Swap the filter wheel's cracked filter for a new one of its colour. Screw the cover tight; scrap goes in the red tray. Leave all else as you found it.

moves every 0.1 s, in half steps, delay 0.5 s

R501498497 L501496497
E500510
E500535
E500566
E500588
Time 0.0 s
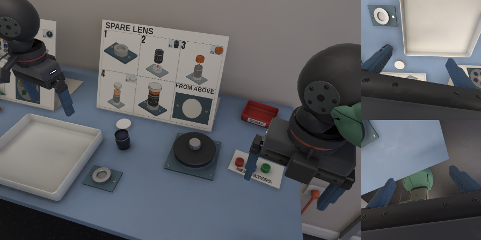C543 R547592308500600500589500455110e614556202 L422599369500600500411500545110e304564327

E500592
E500575
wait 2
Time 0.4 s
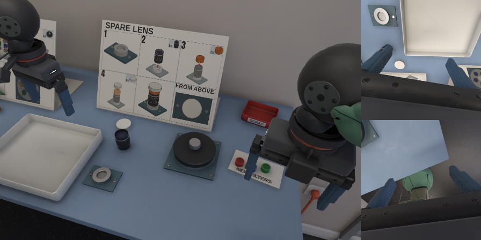C543 R547592308500600500589500455110e614556202 L422599369500600500411500545110e304564327

hold
hold
hold
hold
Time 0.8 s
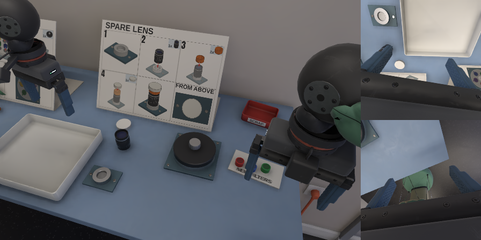C543 R547592308500600500589500455110e614556202 L422599369500600500411500545110e304564327

hold
L512500497500510500460
L524502495500526500460
L545506497500546500460
L565510497500566500460e556482536
L586516495502590499500e574480545
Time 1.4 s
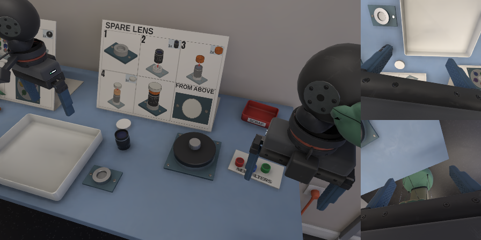C543 R547592308500600500589500455110e614556202 L422599369500600500411500545110e304564327

L599518494502602499500e586486553
L603520494500608500500e595492557
L608522494500614500500e600498559
L606520495500614500500e601506557
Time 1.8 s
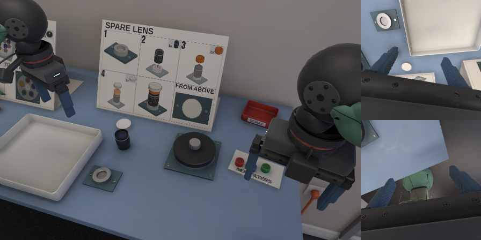C543 R547592308500600500589500455110e614556202 L427600369500600500421500561078e308563330

L604520496502612499500e601512552
L604520496501612497500e602516550
L606520495499614498500e606520548
L603520494499612498500e607526545
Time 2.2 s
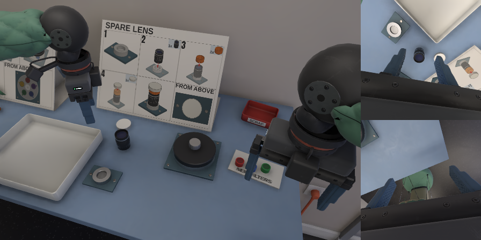C543 R547592308500600500589500455110e614556202 L448605369499600500484500599060e325560340

L606522495502614499500e610532542
L602520497502612499500e609534535
L599520496499608498500e607538532
L587516497499596498500e593536525
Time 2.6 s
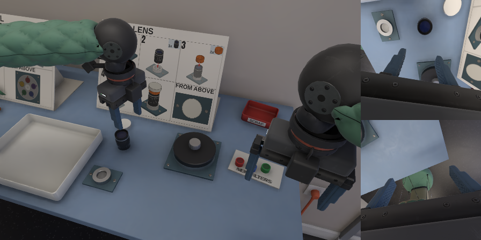C543 R547592308500600500589500455110e614556202 L471610368499600500566500575060e347561351

L572512498501578497500e581530518
L546508499502552499500e556524511
L525504497502532499500e539518508
L510500498501516497500
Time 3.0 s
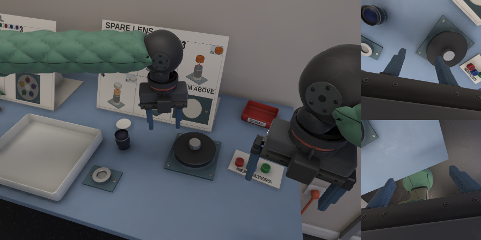C543 R547592307500600500589500455110e614556202 L495615368499600500600501499060e369566359

L500498500
L496498500500500500500
L497496499
L499498498500500500490
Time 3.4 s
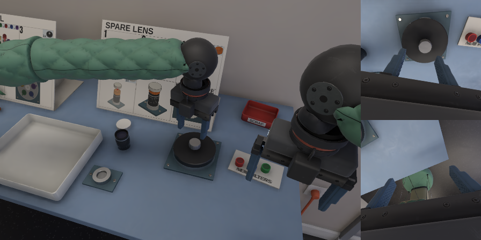C543 R547592307500600500589500455110e614556202 L511619367499600500583500444060e385571362

L497510499
L497524499
L497542499e509526509
L497552499e507528510
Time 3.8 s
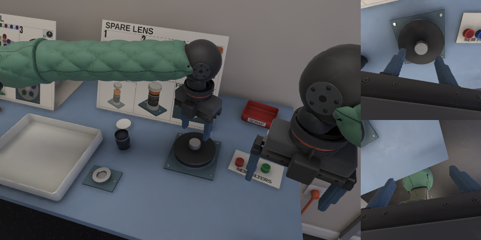C543 R547592307500600500589500455110e614555202 L513619367500600500578500438060e387572363

L497544497e509526509
L497532497
L497514499
L497502499500500500460
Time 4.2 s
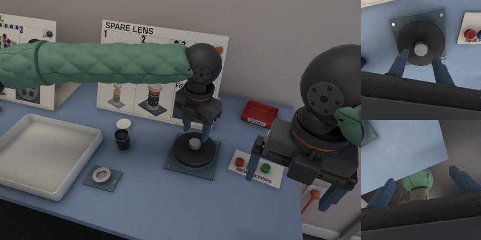C543 R547592307500600500589500455110e614555202 L513622367500600500578500438050e387574363

L497496499500500500460
L497496499500500500460
L497496499500500500465
L497496499500496500500
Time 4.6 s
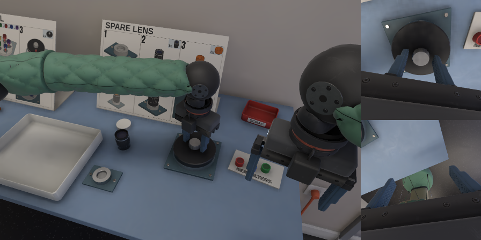C543 R547592307500600500589500455110e614555202 L513632367500600500578500438050e386577365

L497496499500474500500
L497496499500446500500e507490497
L497496499500418500500
L497496499500396500500e510480493
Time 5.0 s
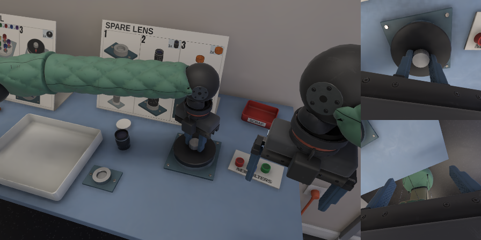C543 R547592307500600500589500455110e614555202 L513632367500600500578500438033e387578365

L497496499500390500500
L497496499502388499500e511476490
L497496499502390499500e512472488
L497496499500392500500e512472488
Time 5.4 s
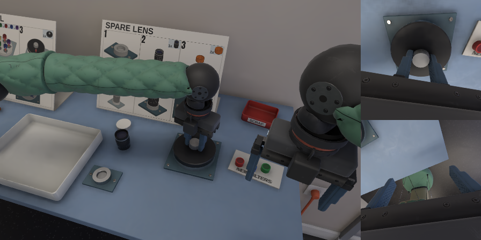C543 R547592307500600500589500455110e614555202 L513632367500600500589500454032e387576364

L497496499500390500500
L497496499500392500500e515472489
L497496499500390500500
L497496499500390500500e517470485
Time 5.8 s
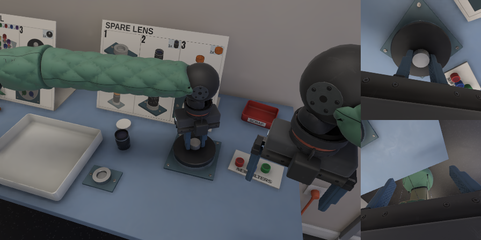C543 R547592307500600500589500455110e614556202 L513632367500600500594500535032e387570362

L497496499500390500500
L497496499501390502500e520466482
L497496499501390502500e523462478
L497496499500390500500e525462477
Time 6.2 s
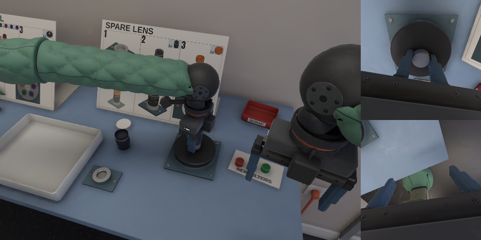C543 R547592307500600500589500455110e614555202 L513632367500600500537500593032e387562359

L497496499500384500500
L497496499500382500500e529460473
L497496499500382500500
L497496497500386500500e533458467
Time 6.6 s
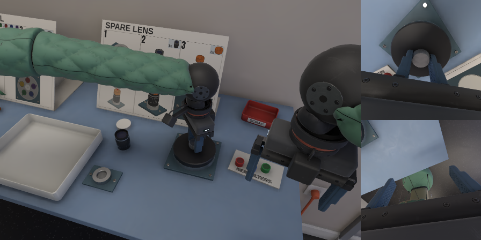C543 R547592307500600500589500455110e614555202 L513632367500600500454500589032e389554354

L497496499500386500500
L497496499500384500500e541456461
L497496499500396500500e534472473
L497496499501414502500e514512507
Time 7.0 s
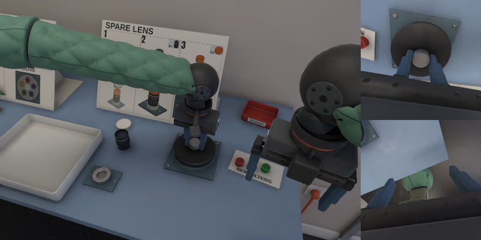C543 R547592307500600500589500455110e614555202 L513632367500600500403500523032e392543348

L497496499501442502500e500534529
L497496499500476500500
hold
L497496499500500500500
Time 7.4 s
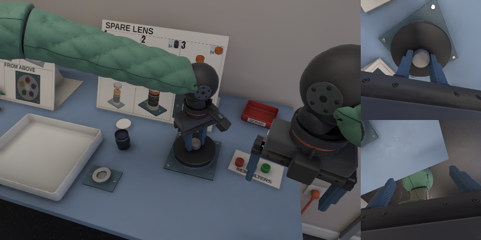C543 R547592307500600500589500455110e614556202 L513632367501600500421500439032e397532339

hold
L497496499500500500513
hold
hold
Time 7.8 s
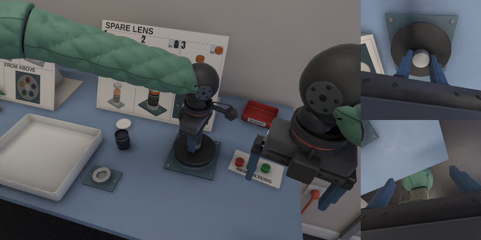C543 R547592308500600500589500455110e613555202 L513632367500600500455500411032e396533340

hold
hold
hold
L499498498500512500500e501532526
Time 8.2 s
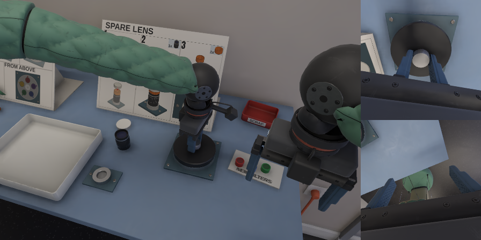C543 R547592307500600500589500455110e614555202 L513632367500600500455500411032e396533340

L499498498500538500500e489560547
L496498500500568500500
L496498500500594500500e491558542
L497498499498610501500e494556538
L498498496498616501500
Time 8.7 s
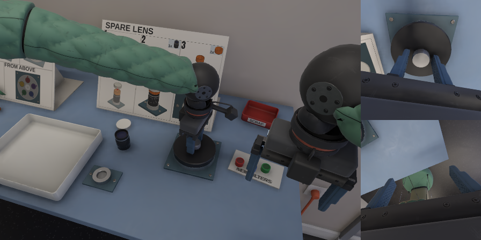C543 R547592307500600500589500455110e614555202 L513632367500600500454500411045e396533340

L499496498499612498500e496556535
L497498499499610498500
L496498500500610500500e504550527
L496500500500612500500
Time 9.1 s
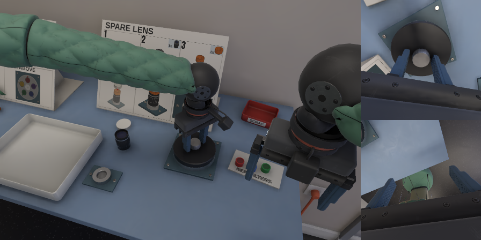C543 R547592308500600500589500455110e614555202 L513632367500600500413500451045e392544348

L499496498500610500500e506546523
L499496498500610500500
L497496499500610500500e507542519
L496500500500612500500
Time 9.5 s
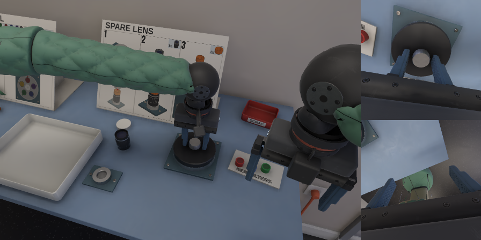C543 R547592307500600500589500455110e614555202 L513632367500600500406500534045e389554355

L497498499500610500500e508540516
L497498499500612500500
L499496498500612500500e509538515
L497498499500612500500
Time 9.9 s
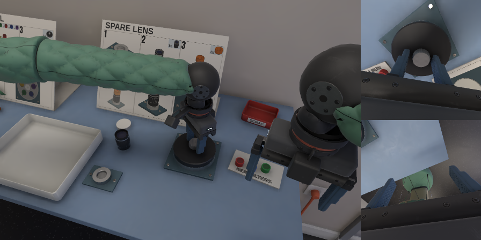C543 R547592307500600500589500455110e614555202 L513632367500600500463500593045e387563359

L497498497500608500500e508534512
L497500499500610500500
L497496499499610498500e508534512
L497498499499612498500
